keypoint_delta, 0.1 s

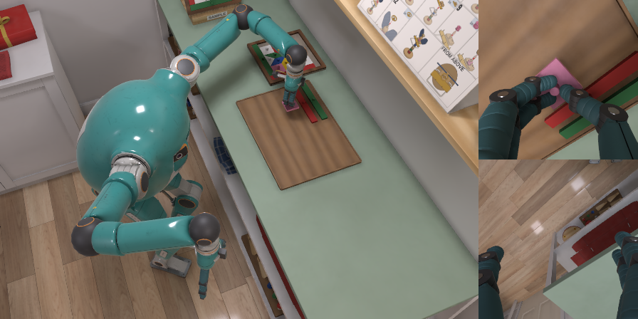R -92 1196 472, 0 100 0, 26 0 96, 126, tips 0 -75 146, 12 74 147, -12 74 147. L 183 1370 1220, 0 100 0, 41 0 91, 2, tips 0 10 145, 12 -9 146, -12 -9 146. Base. Camera 1443, -1 82 57, 100 1 0

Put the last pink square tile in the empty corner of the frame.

R500500500 L505499551497500496501500504t500499500i500501500m500501500 B500500500
